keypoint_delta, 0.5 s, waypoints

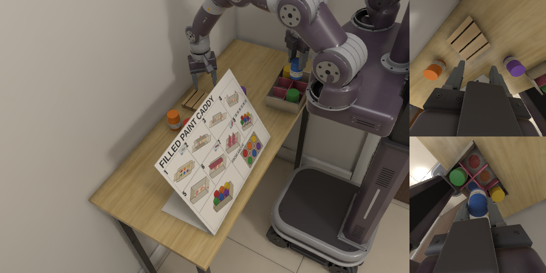R 252 814 1032, 0 100 0, -53 0 85, 43. L -85 849 996, 1 100 1, 99 -1 14, 59. Base. Camera 969, -8 75 65, 99 10 0

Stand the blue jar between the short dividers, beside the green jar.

R511500487496499508507500492 L379494402498501514495500487 B500500500
